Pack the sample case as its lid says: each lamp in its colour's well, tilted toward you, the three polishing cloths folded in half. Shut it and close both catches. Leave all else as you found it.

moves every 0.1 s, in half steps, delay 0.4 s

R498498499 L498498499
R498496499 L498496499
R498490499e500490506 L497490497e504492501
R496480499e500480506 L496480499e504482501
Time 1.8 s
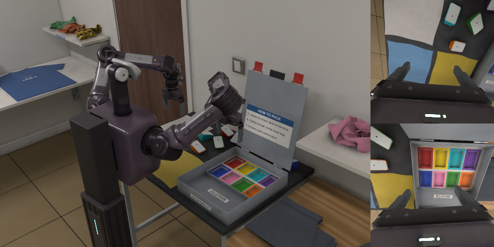C529 R539732639500600500572500431110e528650565 L475732713500600500572500431110e400648704

R496470499e502472507 L497472500e504472501
R498462499e502464507 L498464499e507466501
R498456499e500458506 L498456499e506460500
R498450499e498456506 L497450497e504458498
R498448499e498456506 L497448497e505458497
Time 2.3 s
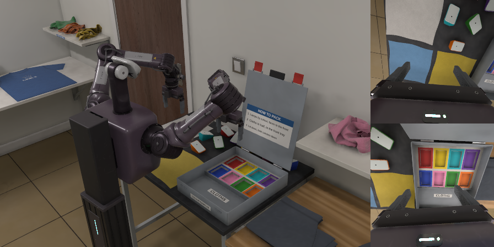C529 R539728639500600500572500431110e528647565 L475728713500600500572500431110e400646704

R497454500e500458506 L498454499e506460500
R497460500e502460507 L497460500e506460500
R498460499e500460506 L497460500e506460500
R497458497e500460506 L498458499e506462500
R497460497e500462506 L498460499e507462501
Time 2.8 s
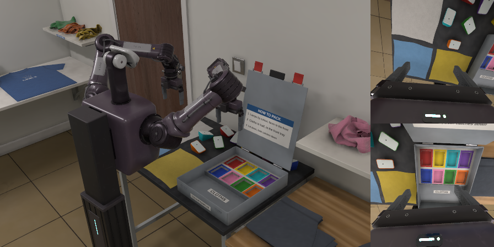C529 R539715639500600500572500431110e528636565 L474715713500600500572500431110e400635704

R498462499e502462507 L498462499e507464501
R498460499e502460507 L498460499e506462500
R497460500e502460507 L498460499e506462500
R496458499e500460506 L496458499e506462500
R497458497e500460506 L496460499e504462501
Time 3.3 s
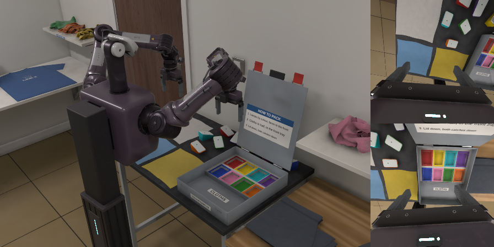C529 R539704639500600500572500431110e528625564 L475704713500600500572500431110e400624704

R498458499e500460506 L498458499e506460500
R498460499e502462507 L498460499e507462501
R498460499e502460507 L498460499e507462501
R498460499e502460507 L497460497e504462501
R496458499e500460506 L497458497e506460500
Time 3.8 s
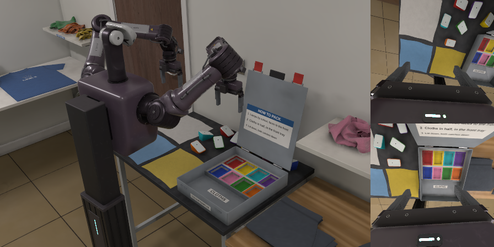C529 R539693639500600500572500431110e528613564 L475693713500600500572500431110e400612704

R496458499e500460506 L496458499e506462500
R497460497e500460506 L497460500e506462500
R498460499e501460508 L498460499e507462501
R498460499e502460507 L498460499e507462501
R498460499e502460507 L498460499e507462501
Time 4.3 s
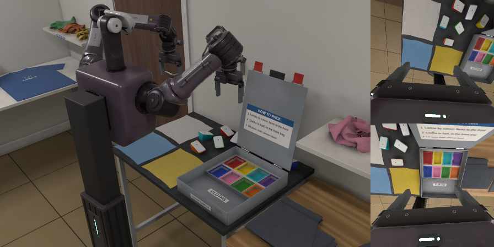C529 R539682639500600500572500431110e528602564 L475682713500600500572500431110e400601704

R496464499e502462507 L497464497e506462502
R496472499e505466507 L497472497e506466502
R497480497e505478507 L496482499e506478502
R498490499e502490507 L496492499
hold
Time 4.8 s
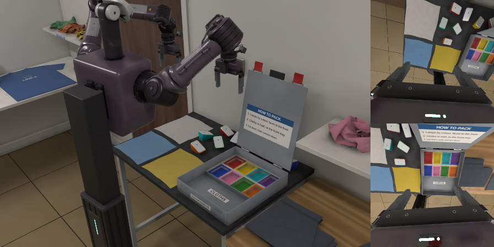C529 R539671639500600500572500431110e528591564 L475671713500600500572500431110e400590704

hold
hold
hold
hold
hold
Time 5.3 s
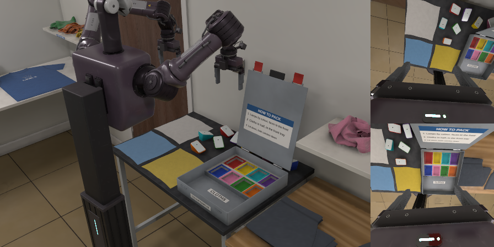C529 R539668639500600500572500431110e529586565 L475668713500600500572500431110e400585704

R496500499502498501500
R497506500503496503500
R497510500502494504500
R494514500505490507500e502502501
R493518502506488508500e500502494
R492522501508486509500e502506494
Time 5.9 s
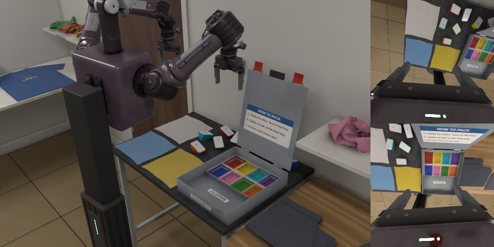C529 R539668639499600501573501432110e529586564 L475668713500600500572500431110e400585704

R490526502511484512500e507508492
R489528504514482512500e506508490
R485530503515480513500e506510490
R482530503517478514500e506514487
R476530503520476517500e507514485
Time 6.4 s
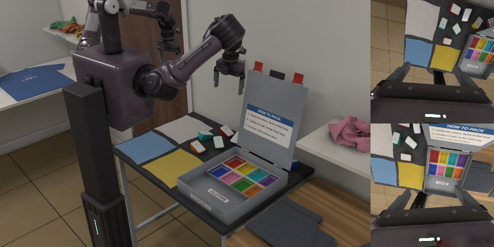C529 R538674640491599506580511440110e529587562 L475668713500600500572500431110e400585704

R472532502524474518500e507516482
R469530502527474518500e507518482
R465528501528474519500e509520481
R459524501533472520500e509522481
R456520502540472518500e508524475
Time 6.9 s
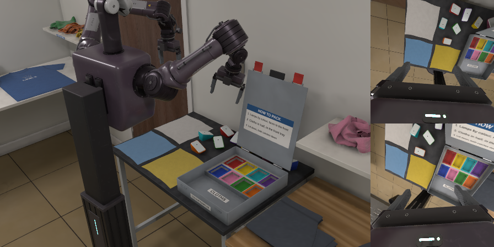C529 R533683641474595518587531462110e531591557 L475668713500600500572500431110e400585704

R455514500544476517500e508526473
R455508503549478514500e508530470
R461502508559482509500e506538466
R476500516569490499500e505552454
R503502527575508483500e503568444
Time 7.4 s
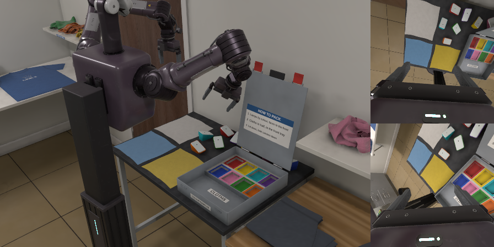C529 R524690642453581534585552495110e533596550 L475668713500600500572500431110e400585704

R541510535570528468500e500578442
R570520532552540458500e495582445
R586530519532548454500e490580454
R591538508517552453500e486578458
R589546492504552456500e482580463 L496498502
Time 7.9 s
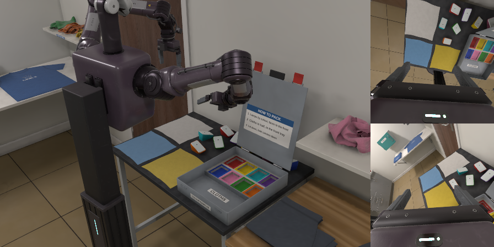C529 R519692647450547573586537535110e534609537 L475668713500600500572500431110e400585704

R585554476493552459500e476580466
R577560461483550461500
R563568449474548466500
R547572440467546471500
R528576431460540479500
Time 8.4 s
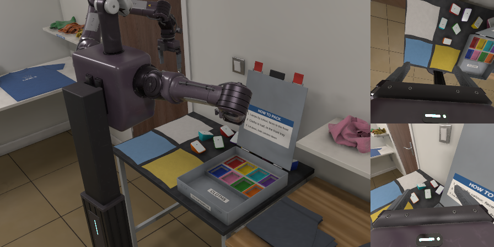C529 R543703650507538592600491496110e530630524 L475668713500600500572500431110e400585704

R510578427454536486500e461578490
R493578425450532491500e456582493
R473576424446526498500e453580499
R455574427445520505500e452576503
R437570432444514512500e448578511
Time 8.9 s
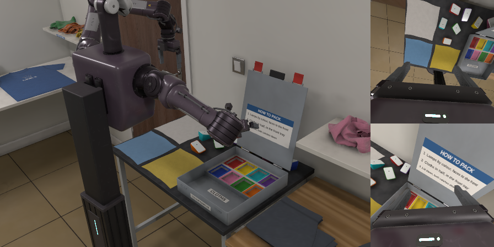C529 R557723634553554565584459465110e522651518 L475668713500600500572500431110e400585704

R424562442445506518500e445578518
R413554456445498524500e444578525
R409544477452490527500e444578537
R411534499461484530500
R416528517469478529500
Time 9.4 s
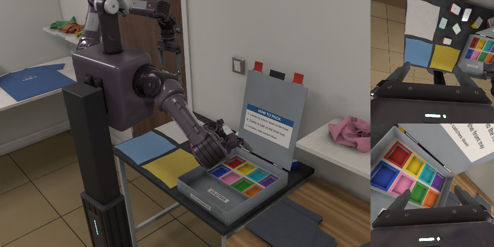C529 R546744615559578520580446475110e510671518 L475668713500600500572500431110e400585704

R426518531479474527500e458556548
R433512540485474527500e460552552
R438508547490472523500e464544554
R441504550494472522500e468538552
R447498549499472520500e471534552
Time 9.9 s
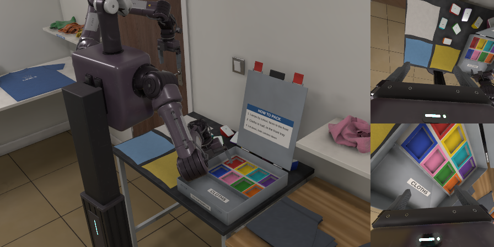C529 R522754613536593494593464506110e495690527 L475668713500600500572500431110e400585704

R451496550500472518500e475528550
R455494549501474517500e476522548
R456492544503476515500e478520544
R460490540502478513500e482516540
R464490535502480510500e484512537
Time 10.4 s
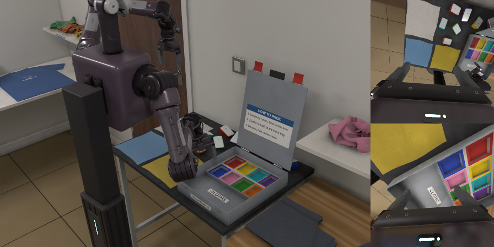C529 R506756627517598494593486533110e486701540 L474668713500600500572500431110e400585704

R471490530503482508500e485510532
R476490524503486508500e486510528
R479490519502488507500e489508525
R484492515502490504500e491504519
R489496509503494503500e494502513
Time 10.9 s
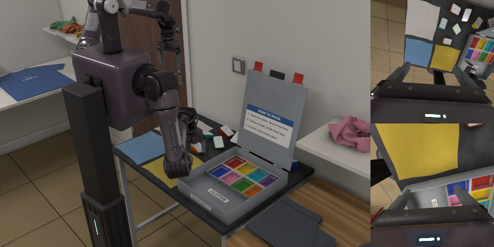C529 R495754639505600498585497553110e481706551 L474668713500600500572500431110e400585704

hold
hold
hold
R498498499
hold
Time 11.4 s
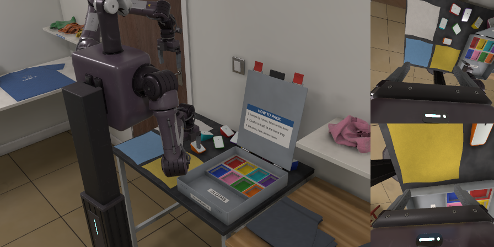C529 R491752643500600500580500561110e479707556 L474668713500600500572500431110e400585704

B504503500
B513508500
B523513500
B531518501
B538523501
B543526501
B546528501
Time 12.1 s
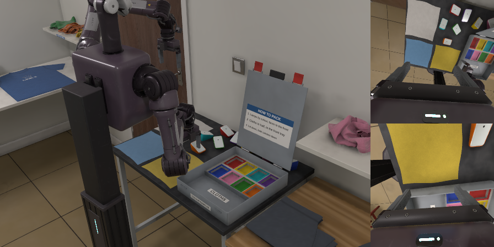C529 R491752645500600501580499560110e479707559 L475667715500600500572500431110e401585707

B546528501
B543526500
R498498493500500500500 B539523500
B534520501
B527516501
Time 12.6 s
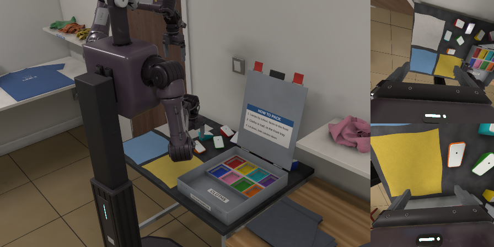C529 R497752668500600500580500561110e485708584 L480668738500600500572500431110e406585731

B518511500
B508505500
hold
R498498493
hold
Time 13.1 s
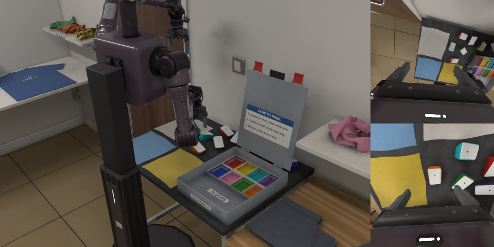C529 R502752695500600500579500561110e491707607 L485668765500600500573500431110e411585755

hold
hold
hold
hold
hold
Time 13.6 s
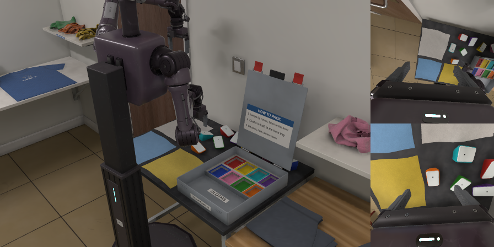C529 R502752696500600500579500561110e491707609 L485667765500600500573500431110e411585757

hold
R498508496500500500496
R500522500
R500534500
R498544499
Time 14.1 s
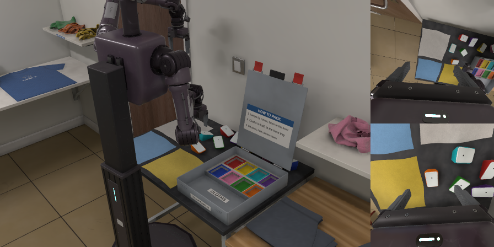C529 R503752697500600500579500561110e491707610 L486668767500600500573500431110e411585757

R498552499501500498497
R497556497
R497558497500500500497
R498556499
R498548499502500501497
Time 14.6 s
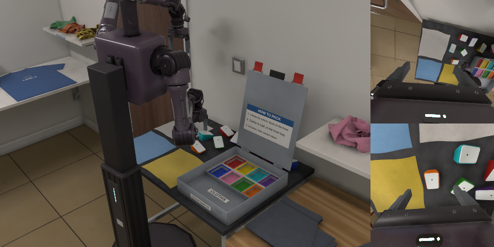C529 R503759697500600500579500561106e487708610 L486668767500600500573500431110e411585757

R498540499
R500530497501500498497
R500520497
R498510499500500500497
hold
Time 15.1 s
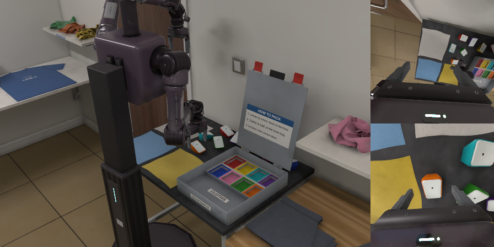C529 R502775697500600500579500561097e478708612 L486668767500600500573500431110e411585757

R500498500500500500497
hold
R500498497500500500497
hold
R500500497501500498497
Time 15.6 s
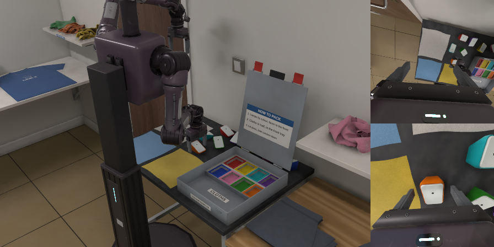C529 R502780697500600500579500561091e476708613 L486668767500600500573500431110e411585757

hold
R498498499500500500497
hold
R501498498500500500497
R500500497
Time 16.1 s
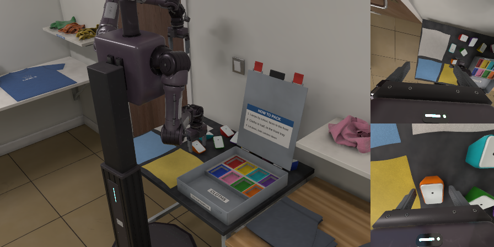C529 R502780697500600500579500561082e476708613 L486668767500600500573500431110e411585757

R498500499502500501497
hold
R498498499500500500497
hold
R500498497500500500497
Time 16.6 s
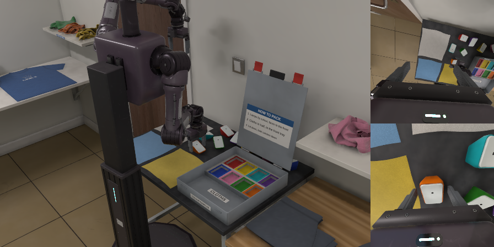C529 R502780697500600500579500561076e476708613 L486668767500600500573500431110e411585757

hold
R500500497500500500497
hold
R500498500501500498497
R500498500
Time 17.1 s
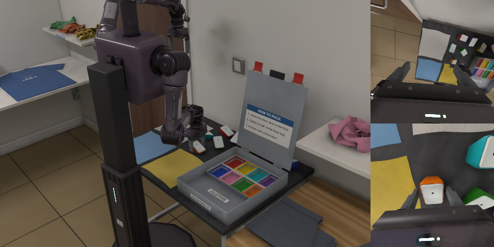C529 R502780697500600500579500561067e476708613 L486668767500600500573500431110e411585757

R500500497500500500497
hold
R498498499500500500497
hold
R500498497500500500497
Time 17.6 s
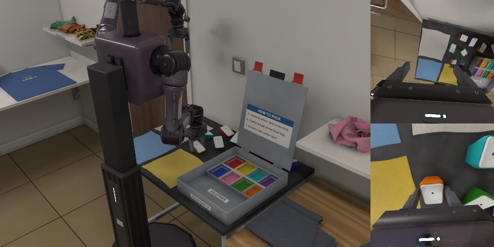C529 R502780697500600501579500561061e476708613 L486668767500600500573500431110e411585757

R500500497
R498500499500500500497
hold
R500498497500500500497
hold
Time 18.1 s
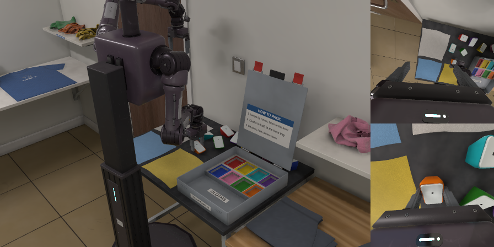C529 R502780697500600500579500561052e476708613 L486668767500600500573500431110e411585757

R500498500500500500497
R500500500500500500497
R498500499500500500497
hold
hold
R500498497
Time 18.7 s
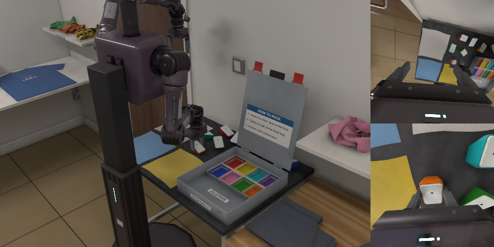C529 R502780697500600500579500561049e476708613 L486668767500600500573500431110e411585757

R500496497
R500482497500504500500
R503466497500508500500
R505448494501512498500
R505432491500516500500
R508420488500520500500
R514418481500524500500e550496485
R527442457500528500500e532492472
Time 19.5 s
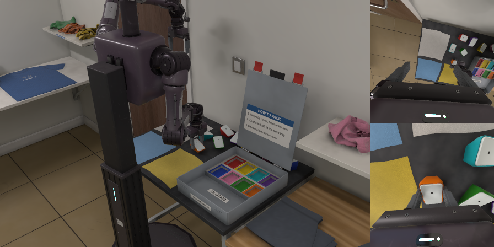C529 R502777697500600500581500559049e477708612 L486668767500600500573500431110e411585757

R536474434500532500500e500488457
R543492420500534500500e477488453
R544496419500532500500e467488458
R544498419500532500500e459488467
R545500420500532500500
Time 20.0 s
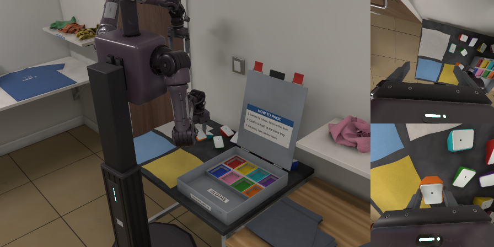C529 R507757691500600501592499540049e488707605 L486668767500600500573500431110e411585757

R545500420498532499500
R545500420498532499500
R547500419500532500500
R547500419500532500500
R545500420498532499500
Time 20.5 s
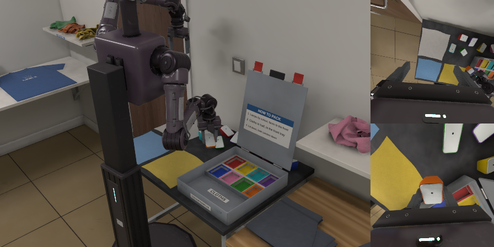C529 R519756669500600501600500509049e477703594 L486668767500600500573500431110e411585757

R544500419497532500500
R545502417497532500500e496510529
R547500419500532500500e507512532
R545498420500532500500
R545500420498532499500
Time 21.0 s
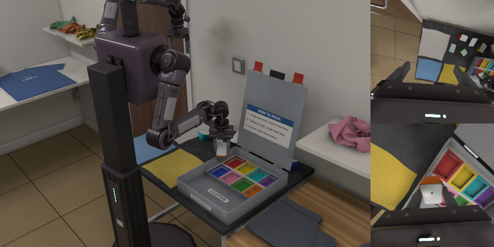C529 R532756647500600501598500478049e463701598 L486668767500600500573500431110e412585757

R545500420498532499500
R545498420500534500500
R545498420498532499500
R544502422498530499500
R542518428498528499500
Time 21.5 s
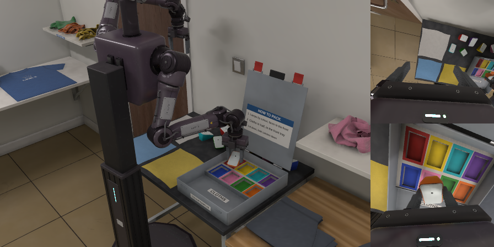C529 R545756625500600500586500449049e463704607 L486668767500600500573500431110e412585757

R537536439498522499500
R526548461500512500500
R513552482
R504546493
R501532496
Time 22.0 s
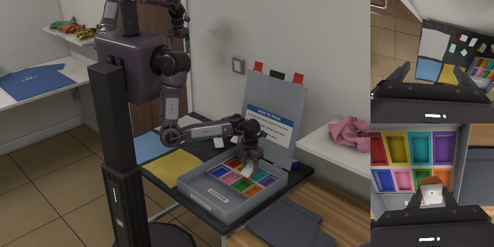C529 R558758603500600500567500426049e475708613 L486668766500600500573500431110e411585757

R500514497
hold
hold
hold
R499500502
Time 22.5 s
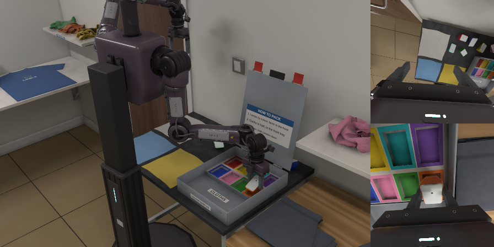C529 R563770598500600501563501422049e483709625 L486668767500600500573500431110e411585757

hold
R497500500
R498504499
R498510499
R498514499
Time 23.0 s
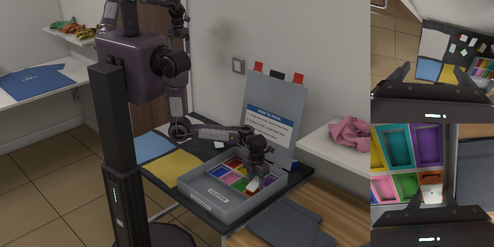C529 R563771598500600500563500422049e483709626 L486668767500600500573500431110e411585757

R497516500
R497516500e514498517
R497514503
R497510500
R498506499
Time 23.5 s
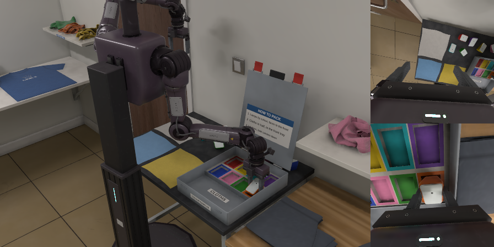C529 R563774597500600500563500422049e484709628 L486668767500600500573500431110e411585757

hold
hold
hold
R497498500
hold
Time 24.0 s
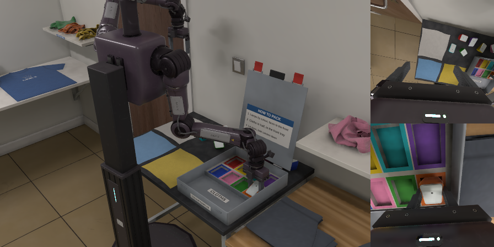C529 R563777598500600500563500422049e486709632 L486668767500600500573500431110e411585757

R494496500
hold
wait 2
R498500499500500500509
hold
hold
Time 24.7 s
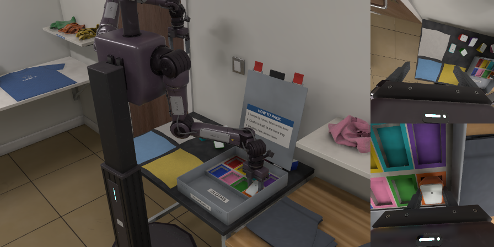C529 R562777598500600500563500422049e486709632 L486668767500600500573500431110e411585757

hold
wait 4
R498480499
R498460499
R497440500
R495432506500496500500
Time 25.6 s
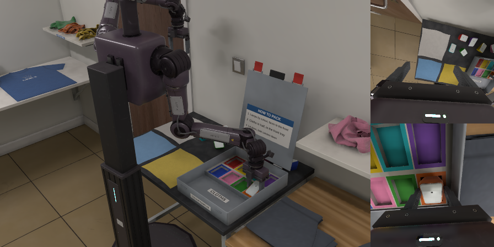C529 R562777598500600500563500422058e486709632 L486668767500600500573500431110e411585757

R483450525500482500500
R473474543500470500503
R470490553502464501500
R470496553503464500505
R470498553501464498500
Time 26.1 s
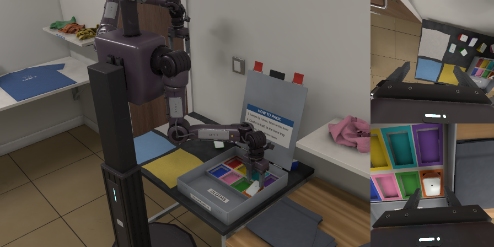C529 R562765598500600500564500423058e481709620 L486668767500600500573500431110e411585757

R468498552500464500506e469494489
R470498550500464500500e473494485
R471498549500464500500
R470500550500462500500
R468500552500462500503
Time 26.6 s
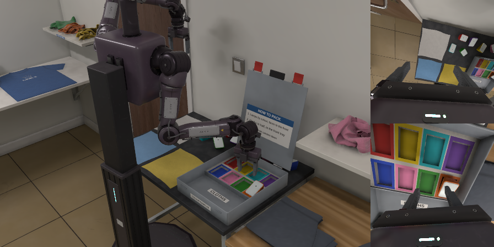C529 R555762610500600500583500445062e470708618 L486668767500600500573500431110e412585757

R470498553502464501500
R471498552502464501500
R471498549501464498500
R471498549501464498504
R471498552500464500500
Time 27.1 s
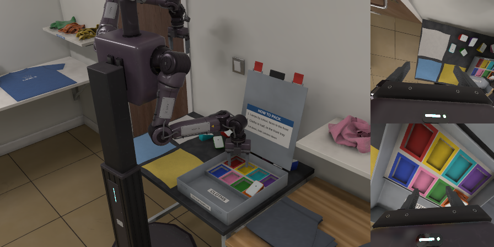C529 R546762626500600500598500481067e462705613 L486668767500600500573500431110e412585757

R470498550500464500500
R471498549502464501500
R474498551502464501500
R477500551500464500500
R478500550500464500500
